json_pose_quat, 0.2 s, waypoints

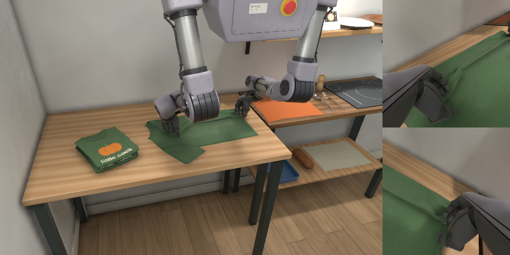R 335 -162 28, -7 22 -97, 100 8 -5, 34, tips 15 22 124, 23 71 125, 5 71 125, -13 71 122, -33 72 110. L 263 182 30, -6 -24 -97, -100 5 5, 34, tips 15 -22 124, 23 -71 126, 5 -71 125, -13 -72 122, -33 -73 109. Base. Camera -794 405 756, 81 -22 -55, -26 -97 1
{"right": {"position": [0.335, -0.162, 0.028], "rotation": [0.099, -0.676, -0.728, -0.056], "gripper": 0.034, "thumb": [0.015, 0.022, 0.124], "index": [0.023, 0.071, 0.125], "middle": [0.005, 0.071, 0.125], "ring": [-0.013, 0.071, 0.122], "little": [-0.033, 0.072, 0.110]}, "left": {"position": [0.263, 0.182, 0.030], "rotation": [0.105, 0.686, -0.718, 0.065], "gripper": 0.034, "thumb": [0.015, -0.022, 0.124], "index": [0.023, -0.071, 0.126], "middle": [0.005, -0.071, 0.125], "ring": [-0.013, -0.072, 0.122], "little": [-0.033, -0.073, 0.109]}, "base": [0.000, 0.000, 0.000]}

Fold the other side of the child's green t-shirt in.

{"right": {"position": [0.310, -0.160, 0.038], "index": [0.023, 0.073, 0.125]}, "left": {"position": [0.232, 0.181, 0.035], "gripper": 0.035, "index": [0.023, -0.072, 0.125], "little": [-0.034, -0.073, 0.109]}}
